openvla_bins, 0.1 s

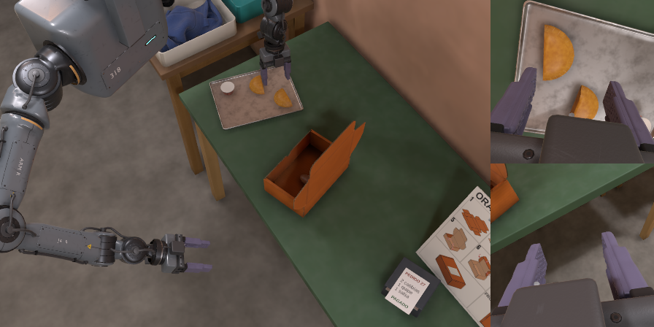R -109 255 1537, 89 14 43, 12 84 -53, 60. L 107 -298 1941, 7 68 73, -95 27 -15, 72. Base. Camera 1618, -7 -53 -85

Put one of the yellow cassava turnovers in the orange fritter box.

128 128 128 128 128 128 163 114 116 138 129 133 132 196 128 128 128
